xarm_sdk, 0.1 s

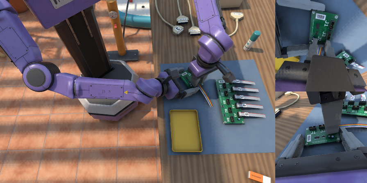R 571 163 822, 18 90 -41, 98 -19 0, 94. L 603 181 840, 0 -1 -100, 19 98 -1, 21. Camera 763 -191 1454, -39 24 -89, 62 78 -6
right.set_servo_cartesian([571.3, 163.1, 822.4, -179.8, -66.0, 78.7])
right.set_gripper_position(850)
left.set_servo_cartesian([603.4, 181.0, 839.9, -179.5, 0.1, 169.0])
left.set_gripper_position(188)

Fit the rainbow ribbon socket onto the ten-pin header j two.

right.set_servo_cartesian([568.0, 148.8, 825.7, -179.9, -65.9, 78.7])
left.set_servo_cartesian([603.7, 181.1, 865.6, -179.5, 0.1, 169.0])
